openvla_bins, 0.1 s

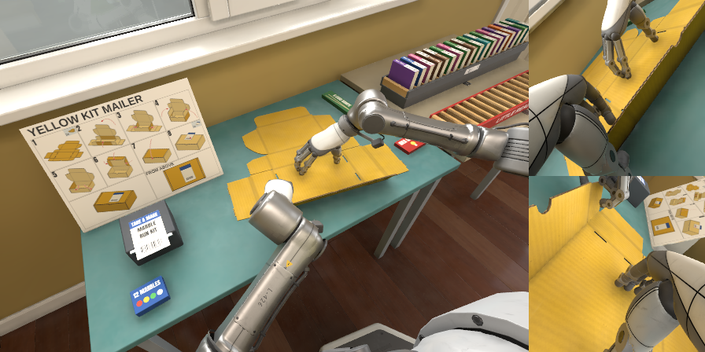R 169 -30 862, -1 55 83, -97 19 -14, 104, tips 9 -10 133, 25 108 136, 7 112 135, -11 113 131. L 45 91 736, 0 53 85, -11 84 -53, 24, tips 15 -23 122, 17 -79 123, 6 -47 80, -11 -43 71. Base. Camera 649, -7 -66 -75

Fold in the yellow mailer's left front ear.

128 128 128 128 128 128 221 128 128 128 128 128 128 128 128 128 128 128 128 128 128 128 128 128 128 58 128 128 128 128 128 128 128 128 128 128 128 128 128 128 128
